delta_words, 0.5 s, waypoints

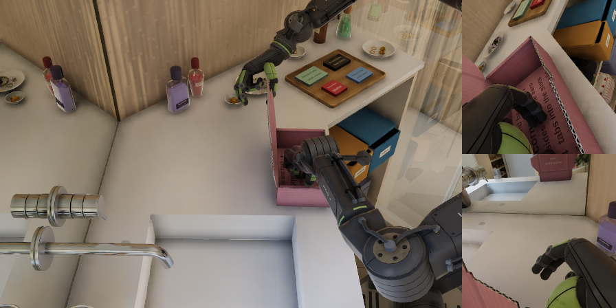R 65 745 1003, -2 71 -70, -100 -1 2, 45, tips 15 17 124, 24 77 125, 6 77 125, -10 40 66, -22 39 59. L 172 848 810, -7 100 1, 3 1 -100, 37, tips 15 -22 124, 24 -75 125, 6 -74 125, -10 -40 65, -21 -39 58. Base. Camera 1715, 0 68 73, 100 0 0

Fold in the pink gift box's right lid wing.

R right 54 near 39 tipaway 0 open 1t501499501m500500500r500500500l501500500 L down 16 near 5 tipnear 1 open 2t500502501i500500501m500500500r500500500l500500500 B500500500
